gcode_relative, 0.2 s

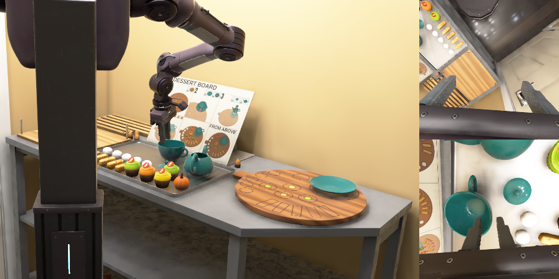R 466 -289 104, 17 -11 -98, -82 54 -20, 24. L 513 189 591, 0 0 -100, 0 100 0, 110. Base. Camera -1384 -116 665, 94 -17 -29, -16 -99 5

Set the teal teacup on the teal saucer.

T1 G91 G1 X1.0 Y-0.5 Z-10.9 A0.1 B0.0 C0.5 S24.2
T2 G91 G1 X-0.4 Y0.0 Z0.1
